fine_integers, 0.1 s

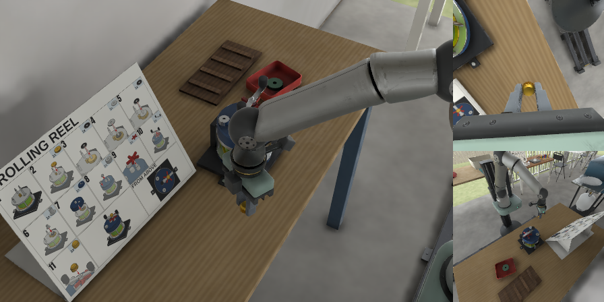R 521 127 98, 0 0 -100, -90 43 0, 23. Camera 195 784 1056, 34 -59 -74, -87 -50 1
52142,12672,9767,-16698,26605,-12,2260

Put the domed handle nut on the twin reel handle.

54483,8017,13867,-21367,23023,-11,0
